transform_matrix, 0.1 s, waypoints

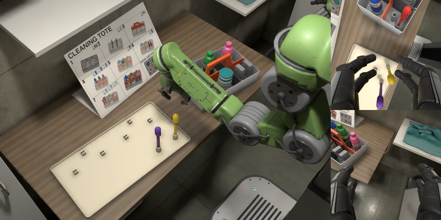R 326 -489 260, 73 16 -67, 36 -92 18, 126, tips 18 -74 147, 18 74 147, -18 74 147, -18 -74 147. L 456 153 196, 5 -25 -97, -96 -29 3, 40, tips 18 28 146, 18 -28 146, -18 -28 146, -18 28 146. Base. Camera -79 778 1204, 41 -43 -80, -73 -68 -1
right matrix: 0.584 0.361 0.727 0.326 0.372 -0.915 0.155 -0.489 0.722 0.180 -0.668 0.260; gripper: 0.126; thumb: 0.018 -0.074 0.147; index: 0.018 0.074 0.147; middle: -0.018 0.074 0.147; ring: -0.018 -0.074 0.147
left matrix: 0.293 -0.955 0.047 0.456 -0.922 -0.295 -0.250 0.153 0.252 0.030 -0.967 0.196; gripper: 0.040; thumb: 0.018 0.028 0.146; index: 0.018 -0.028 0.146; middle: -0.018 -0.028 0.146; ring: -0.018 0.028 0.146
base: 0.000 0.000 0.000

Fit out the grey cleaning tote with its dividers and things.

right matrix: 0.583 0.363 0.727 0.326 0.378 -0.913 0.153 -0.489 0.719 0.186 -0.670 0.260
left matrix: 0.107 -0.994 0.004 0.448 -0.957 -0.104 -0.271 0.221 0.270 0.025 -0.963 0.195
